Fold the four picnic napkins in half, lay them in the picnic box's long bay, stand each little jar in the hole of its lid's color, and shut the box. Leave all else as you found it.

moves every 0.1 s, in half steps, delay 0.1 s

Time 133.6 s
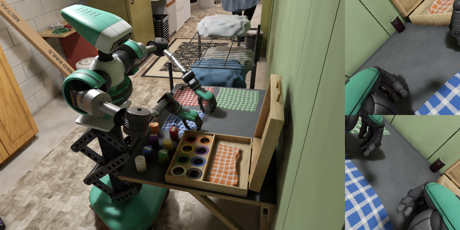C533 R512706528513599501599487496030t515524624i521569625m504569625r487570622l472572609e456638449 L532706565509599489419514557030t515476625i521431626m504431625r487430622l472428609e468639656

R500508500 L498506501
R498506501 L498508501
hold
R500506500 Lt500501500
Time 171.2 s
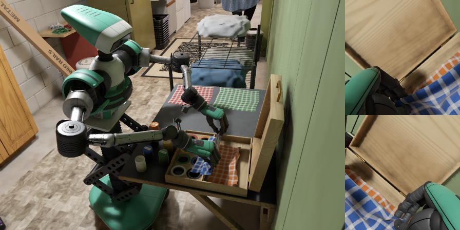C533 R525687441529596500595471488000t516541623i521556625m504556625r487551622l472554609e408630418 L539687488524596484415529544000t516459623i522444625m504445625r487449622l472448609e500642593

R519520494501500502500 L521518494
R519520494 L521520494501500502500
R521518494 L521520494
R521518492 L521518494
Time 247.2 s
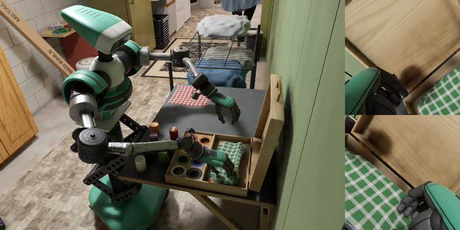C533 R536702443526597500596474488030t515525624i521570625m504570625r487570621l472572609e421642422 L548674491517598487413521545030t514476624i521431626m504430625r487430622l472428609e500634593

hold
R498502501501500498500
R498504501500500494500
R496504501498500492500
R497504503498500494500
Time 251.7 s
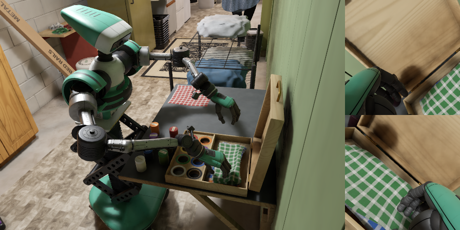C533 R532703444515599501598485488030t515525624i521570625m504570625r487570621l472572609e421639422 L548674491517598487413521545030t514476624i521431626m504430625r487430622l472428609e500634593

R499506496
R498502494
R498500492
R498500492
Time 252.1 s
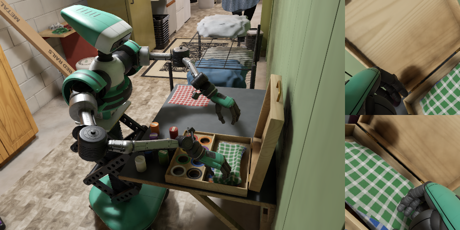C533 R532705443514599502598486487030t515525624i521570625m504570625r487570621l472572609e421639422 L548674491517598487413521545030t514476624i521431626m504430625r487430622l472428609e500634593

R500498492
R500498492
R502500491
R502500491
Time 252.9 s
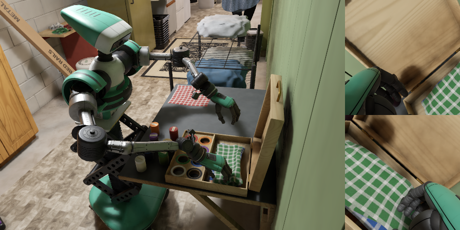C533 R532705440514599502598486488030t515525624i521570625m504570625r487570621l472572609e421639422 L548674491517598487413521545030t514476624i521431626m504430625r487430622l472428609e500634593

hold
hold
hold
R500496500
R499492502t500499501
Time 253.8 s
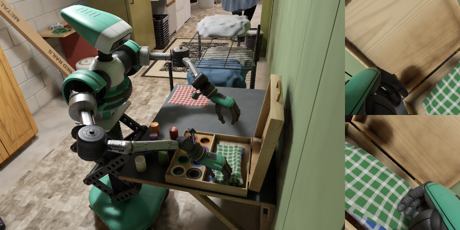C533 R532703440514599502598486487031t515524625i521570625m504570625r487570621l472572609e421638422 L548674491517598487413521545030t514476624i521431626m504430625r487430622l472428609e500634593

R497502518
R497506511
R497508505
R498508501
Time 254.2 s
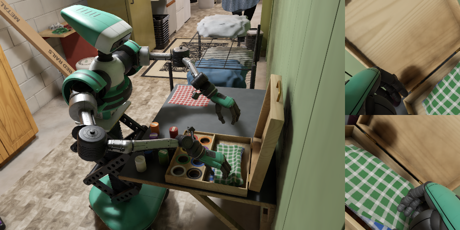C533 R532704443514599502598486487030t515525624i521570625m504570625r487570621l472572609e421639422 L548674491517598487413521545030t514476624i521431626m504430625r487430622l472428609e500634593

R499504496
R500500492
R499498490
R499498490
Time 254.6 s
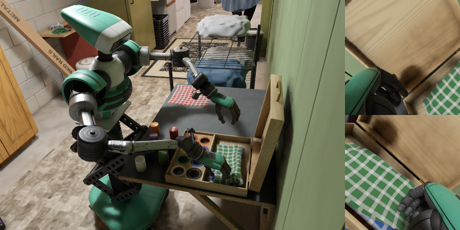C533 R532705442514599502598486488030t515525624i521570625m504570625r487570621l472572609e421639422 L548674491517598487413521545030t514476624i521431626m504430625r487430622l472428609e500634593

R502500491
R502500491
R502500493
R502498493
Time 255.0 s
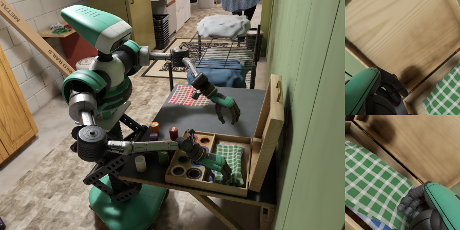C533 R532705440514599502598486488030t515525624i521570625m504570625r487570621l472572609e421639422 L548674491517598487413521545030t514476624i521431626m504430625r487430622l472428609e500634593

hold
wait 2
R498496501
R499488502
R499478502 L499498502
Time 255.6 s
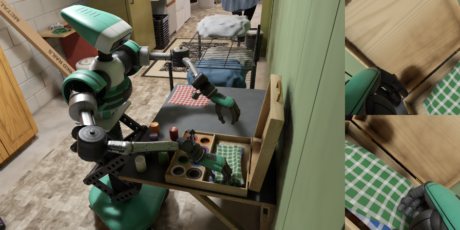C533 R532705440514599502598486488030t515525624i521570625m504570625r487570621l472572609e421639422 L548674491517598487413521545030t514476624i521431626m504430625r487430622l472428609e500634593

R499468504 L497496505
R500460506499500498500 L497496505
R500454506 L497496505
R500454506 L497496505
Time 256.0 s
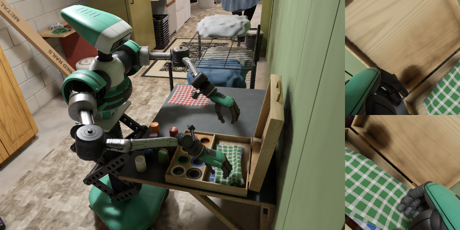C533 R532698441515599502598486488030t515525624i521570625m504570625r487570621l472572609e420637421 L547673492517598487413521545030t514476624i521431626m504430625r487430622l472428609e500634594

R498454509 L495496506
R497456520 L494496514501500502500
R494460529e499482498 L491496528
R489466547500498500500 L488496543502500501500
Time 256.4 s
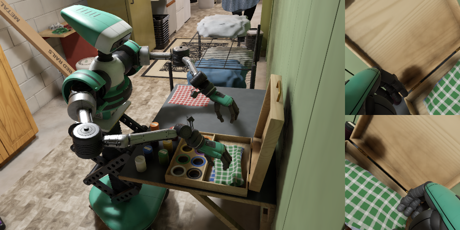C533 R532689443515599502598485487030t515525624i521570625m504570625r487570621l472572609e419635420 L546673493517598487413521545030t514476624i521431626m504430625r487430622l472428609e500634596

R484470561 L483496555503500503500e498492551
R483472570501498502500 L481496564e495490562
R482474574501498502500 L480496568502500506500
R480476575501498502500 L478498569
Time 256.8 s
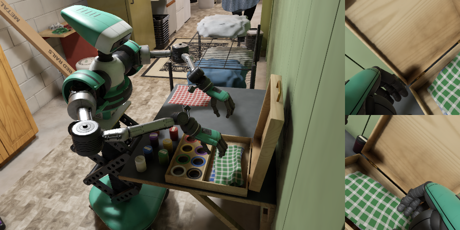C533 R529682454515599502598485488030t515525624i521570625m504570625r487570621l472572609e420632420 L543672504516598488413519545030t514476624i521431626m504430625r487430622l472428609e500633606

R480476575501496502500 L479496571502500506500
R481478576499496504500 L477500571504500505500
R479480579 L479500573504500505500
R480488581501498504500 L479502577
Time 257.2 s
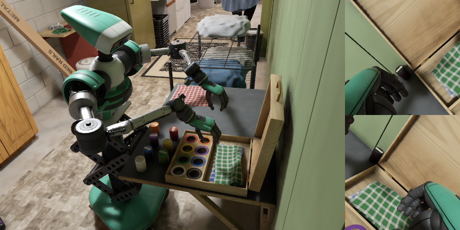C533 R525678470513599502599487490030t515525624i521570625m504570625r487570621l472572609e424631422 L539672519512599489412516545030t514476624i521431626m504430625r487430622l472428609e496633621

R478496583501496504500t500499500r500501500l500501500 L476506582502500506500e464494575
R477502586 L475510584e457492575
R476504588501496504500 L475512586504502505500i500499500r500499500
R476508590499496504500 L473514587
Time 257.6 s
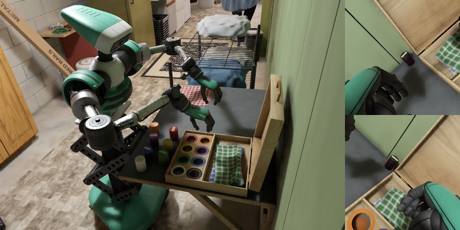C533 R520676488512599502599489492030t515524624i521570625m504570625r487570621l472572609e431630425 L534673536510599491412513545030t514476624i521431626m504430625r487430622l472428609e489632636

R478508588499496504500i500501500m500501500e551496531 L473512587501500504500t501501500m500499500l500499500
R478508588501496504500 L474512589501500504500
R478508588501496504500t500499500l500501500 L474512589504500505500
R476508588 L474514589
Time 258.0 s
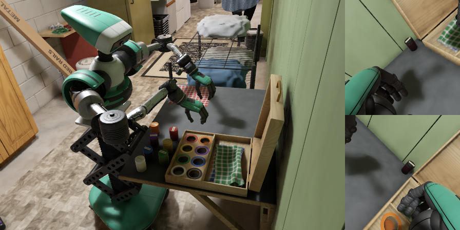C533 R515678507509600503600492495031t515524624i521570625m504570625r487571621l472572609e442630432 L528676554508599492412511546032t515477624i521430626m504430625r487429622l472427609e475632652

R476508588499496502500r500501500 L473514587501502504500t500501500i500499500r500499500
R476508590499496504500 L476512588501502504500
R478508588501496504500 L475512586502500506500
R479508579501496504500 L477512578
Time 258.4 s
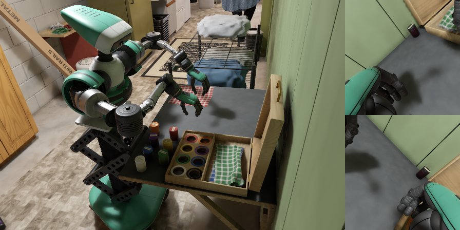C533 R510680526506600503600494497032t515523624i521570625m504571625r487571622l472573609e453631443 L522679573505600493412508547033t515477624i521429626m504429625r487429622l472427609e457630663

R482506566i500501500m500501500 L480510566503500503500m500499500l500499500
R489504547 L485506548
R492502529 L492504529
R496500514 L496502514
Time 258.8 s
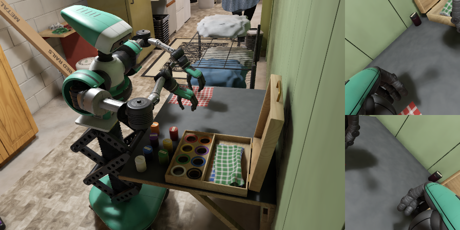C533 R506681540504600503600496499033t515523624i521571625m504571625r487572622l472573609e460632454 L518681587503600495412505547034t515478624i521429626m504429625r487428622l472426609e442627668

hold
hold
hold
B500502500
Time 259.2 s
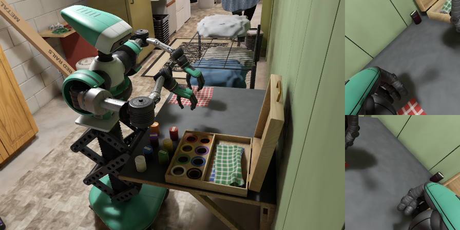C533 R505682542504600503600496499033t515523624i521571625m504572625r487572622l472573609e461632456 L517682589503600495412505547034t515478624i521429626m504429625r487428622l472426609e440627668

B498507500
B496516500
B495525500
B494532500
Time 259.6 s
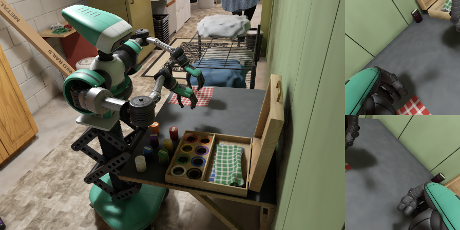C533 R506681545505600504600495499033t515523624i521571625m504572625r487572622l472573609e461632459 L517681593503600495412504547034t515478624i521429626m504429625r487428622l472426609e440627672

B492538499
B491543499
B490547500
B490549500
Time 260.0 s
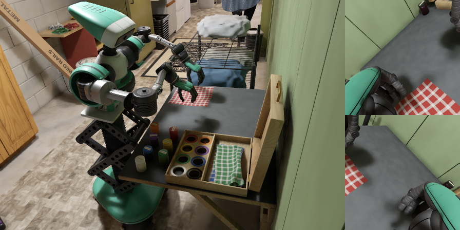C533 R507681563505600503600496499033t515523624i521571625m504572625r487572622l472573609e462632474 L519681610502600495412505547034t515478624i521429626m504429625r487428622l472426609e441627687

R501500502 B490550500
B490548500
B490544500
B492540499
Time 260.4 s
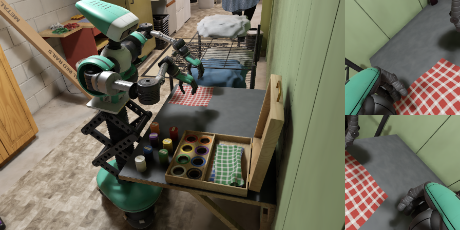C533 R509682584504600503600496499033t515523624i521571625m504572625r487572622l472573609e464632495 L521682632502600495412505547034t515478624i521429626m504429625r487428622l472426609e443627708

B493534499
B495527500
B496518500
B498510500
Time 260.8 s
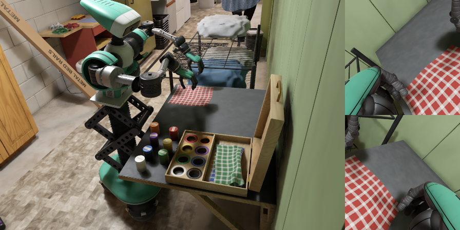C533 R510682598505600503600496499033t515523624i521571625m504572625r487572622l472573609e465632510 L522682645502600494412505547034t515478624i521429626m504429625r487428622l472426609e444627723

hold
hold
hold
hold
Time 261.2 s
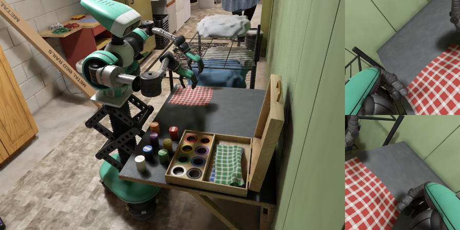C533 R510682598505600503600495499033t515523624i521571625m504572625r487572622l472573609e465632513 L522681646502600495412505547034t515478624i521429626m504429625r487428622l472426609e445627726

hold
hold
hold
L499500498
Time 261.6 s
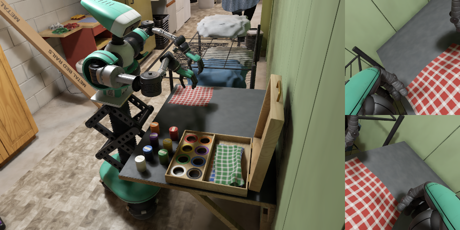C533 R510682599505600503600496499033t515523624i521571625m504572625r487572622l472573609e465632513 L522682646502600495412505547034t515478624i521429626m504429625r487428622l472426609e445627726

R500510500 L500510500
R498520501 L500520500
R496536501 L501536502500502500500
R496548499500502500500 L501548502
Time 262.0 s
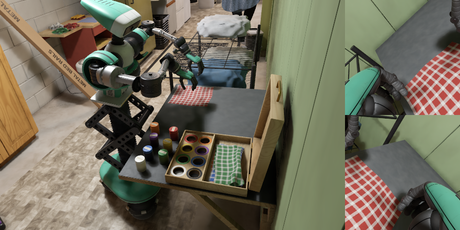C533 R510684599505600503600495499033t515523624i521571625m504572625r487572622l472573609e465633513 L522684646502600495412505547034t515478624i521429626m504429625r487428622l472426609e445627726

R496556499 L501556502500502500500
R498556499 L500556500500502500500
R496554499500502500500 L500554500500504500500
R496552499 L501552502
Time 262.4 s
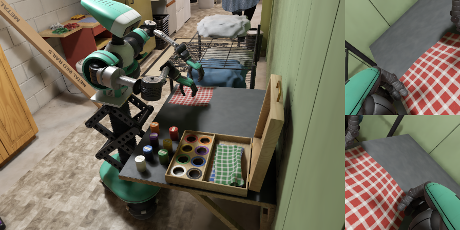C533 R509696598505600503600496498033t515523624i521571625m504572625r487572622l472573609e465638513 L522696646502600495413504549034t515478624i521429626m504429625r487428622l472426609e447627725

R498542499 L499542502
R498532499 L498532501
R498522501 L500520500
R498516501 L500516500
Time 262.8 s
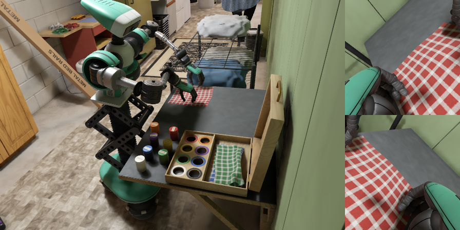C533 R509705598504600503600496497033t515523624i521571625m504572625r487572622l472573609e465642514 L522705646502600495413504549034t515478624i521429626m504429625r487428622l472426609e450629724

R500512500 L500512500
R500512500 L500512500
R500510500 L500510500
R500506500 L500506500
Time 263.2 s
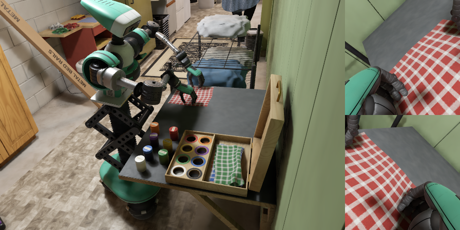C533 R509707598505600503600495497033t515523624i521571625m504572625r487572622l472573609e465644514 L522707646502600494413504549034t515478624i521429626m504429625r487428622l472426609e451629724

hold
hold
Rt500501500r500496500l500497500 Lt500498500i500502500m500501500r500504500l500505500
R502502499t501506500i500497500m500498500r500495500l500495500 L502502499t501493499i500504499m500502499r500506500l500506500
R504502499t500499500i500499500m501500500r500498500l500498500 Lt500499500i500501500m500501500r500503500l501503500
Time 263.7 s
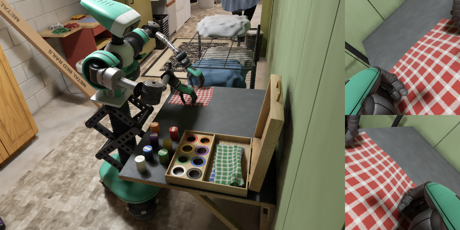C533 R509708598505600503600495497033t515523624i521571625m504572625r487571622l472573609e465644515 L522708646502600495413504549034t515478624i521429626m504429625r487429622l472427609e452629724

Rt501505500i500498500m500499500r500497500l500497500 L504502499t501494499i500503499m500501500r500504500l501503500
R506504498t500502500i500499500m500498500r501500500l501500500 Lt500499500i500501500m500501500r500499500l500499500
R506504498m500499500r500498500l500498500 L506502498t500498500m501500500r500502500l500502500
R506504498t501509498i500496499m500498499r500498500l500498500 Lt500493499i500503500m500502500r500502500l500502500
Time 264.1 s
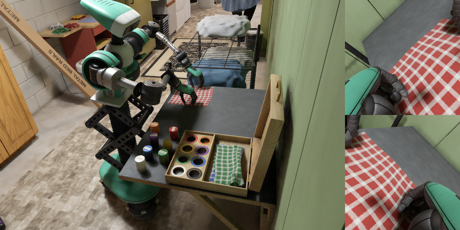C533 R509708598504600503600496497032t515522624i521569625m504570625r488567622l472569609e465644515 L523708646502600495413504549029t515476624i521433625m504430625r487434622l473432609e452630724

R506504498t500502500i500496500m500496500 L506504498t500495500i500503500m500504500r500502500l500502500
R508504498t500501500 L506504498t500499500
Ri500497501m500496501r500498500l500498500 L506504498t500497500i500499500m500499500r500502500l500502500
R506504498t500503500i500501500m500501500r500497500l500496500 L506504498499500498500t501490498i500502499m500500499r500503500l500503500
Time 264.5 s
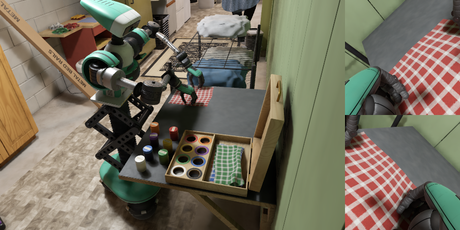C533 R510708598504600503600496497027t515523624i521565625m504566625r488565622l472567609e465644515 L523707646502600495413504549027t515476625i521435625m504434625r487435622l472433609e453630724

Rt500509498i500498499m500499499r500496500 L506504500t501486497i499504499m500501499
R506506498t500507500i500497500m500496500r500499500l500499500 L506504500t502481495i499507498m500504499
Rt500505499i500499500m500499500r500498500l500498500 L506502498t501486496
R505504496t501511498i500496499m500498500r500498500 Lt499503502i501499501m500502501
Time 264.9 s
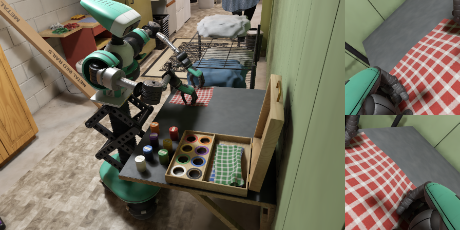C533 R510708598504600503600496497024t515524624i521563625m504564625r488561622l472563609e465644515 L524708646502600495413505549013t516465622i520439624m504434624r487438622l472436609e453630724

Rt500505499i500499500r500499500l501499500 Li501497502m500502501
Rt501511498i500497499m500498499r500497500l501497500 Lt499506503m500499501r500502500l500502500
R502504499t500499501i500501501m500499501r500502500l500502500 Lt500494499i500503500m500502500r500503500l500503500
Rt500505499i499500500m500499500r500498500l500498500 Lt501487496i499508498m500504499r500503500l500504500
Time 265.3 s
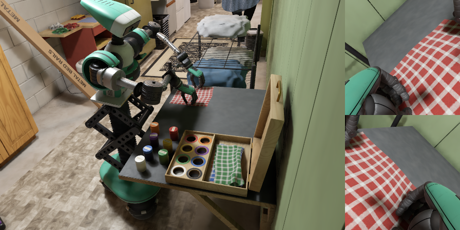C533 R511708598504600503600496497019t515527624i521561625m504562625r488560622l473562609e465644515 L524708645503600494413505549012t515465623i521438625m504437625r487439622l472437609e453630723

Rt501511497i500497499m500498499 L500498500t501489496r500503500
Rt501518495i500492497m500495498r500496500l500497500 L500492500t499509503i500497501m500500501r500497500l500497500
Rm500496499r500498500 L502486499t499513504
Rl500499500 L502486499501502502500t499513503i500493501m500496501r500494500l500494500
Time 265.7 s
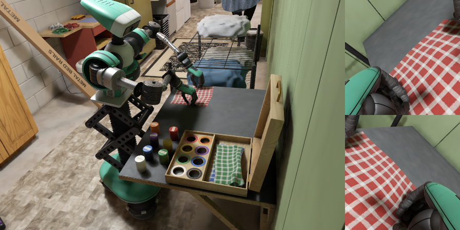C533 R511708598504600503600496497007t516537622i521557624m504560624r488558622l472560609e465644515 L524707645503600494413505549000t516457621i521443624m504440624r487442622l472440609e453630724

Ri500498500m500498500r500499500l500498500 L500490500l500496500
Rt500501500r500498500 L498496501i500498500r500498500l500498500
Rt500498501i500499501l500498500 Lt500504500i500496500m500496500r500496500l500496500
Rt500496502i500500501m500499500r500498500l500498500 L498500501l500497500
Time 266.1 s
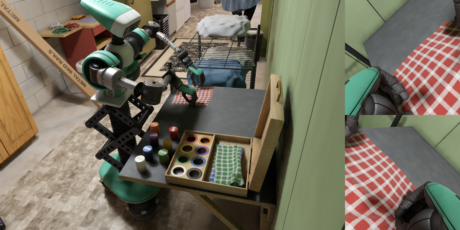C533 R511708598505600503600495497000t516543620i521555623m504558624r488556622l472558609e465644515 L524705646502600495414504550018t515470624i521437625m504436625r487436622l472434609e453629724

Rt500495502i500501501r500498500
Rt500495502l500498500 Lt500503500i500498500m500498500r500498500l500498500
Ri500502501m500499501 Lt500503500i500497500m500497500r500497500l500497500
Rt499496502 L498498501m500498500
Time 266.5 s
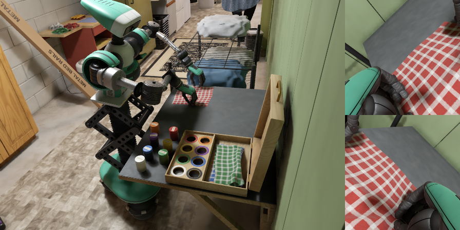C533 R511708598505600503600495497003t516539622i521555624m504558624r488554622l472556609e465644515 L524705646502600495414504550025t514473624i521433625m504433625r487432622l472431609e452629724

Rr500499500
Rl500499500 Lt501503500i500497500m500498500r500498500l500497500
Rm500499500r500498500 L498500501m500497500r500498500
Ri500499500l500499500
